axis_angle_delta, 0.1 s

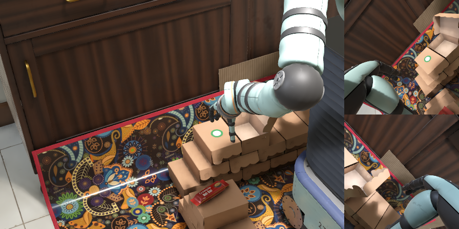R 339 50 414, 0 0 -100, 100 0 0, 81, tips 13 -10 103, 18 89 104, 3 90 105. L 247 382 408, 0 0 -100, -100 0 0, 81, tips 13 10 103, 18 -89 104, 3 -89 105. Camera -778 946 1397, 72 -29 -62, -41 -91 -5

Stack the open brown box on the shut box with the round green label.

right position: 0.0 -0.8 0.0; rotation: 0.04 0.99 -0.11 0.1
left position: 0.3 -0.5 -0.5; rotation: 0.12 0.99 -0.09 0.1; thumb: 0.0 -0.5 0.1; index: 0.0 0.5 0.1; middle: 0.0 0.5 0.0
